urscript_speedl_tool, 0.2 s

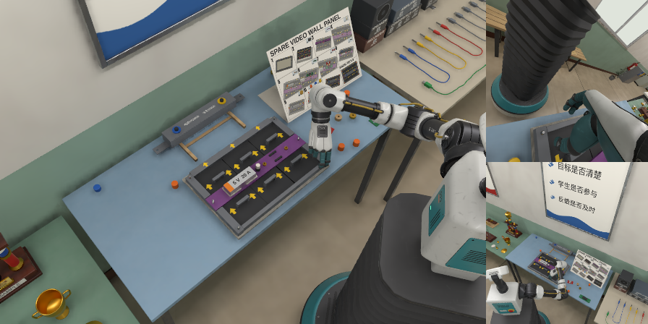R 266 1268 899, 0 100 0, 1 0 -100, 54, tips 15 12 125, 24 81 126, 6 82 125, -10 41 65, -22 39 60. Base. Camera 1367, -1 82 57, 100 1 0

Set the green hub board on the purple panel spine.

speedl(in_tool([0.002, 0.001, -0.001, 0.00, 0.00, 0.00]), a=5)
rq_move(111)
set_thumb([0.000, 0.000, 0.000])
set_index([0.000, 0.000, 0.000])
set_middle([0.000, 0.000, 0.000])
set_ring([0.000, 0.000, 0.000])
set_little([0.000, 0.000, 0.000])
set_base([-0.030, 0.159, -0.55])
